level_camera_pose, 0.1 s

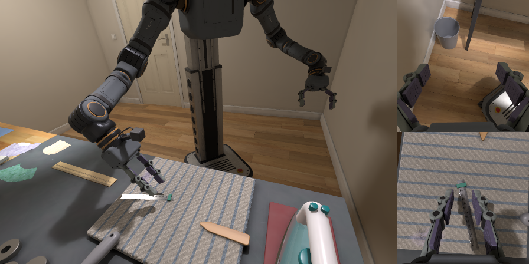R -151 354 334, 54 82 -19, -33 0 -94, 32. L 477 357 706, -22 66 -72, -97 -10 20, 106. Camera 1172, -5 52 85, 100 9 0
R462589333554582481467500406032 L619589426478566428403490520106

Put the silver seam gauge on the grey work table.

R466590332555582486475500403032
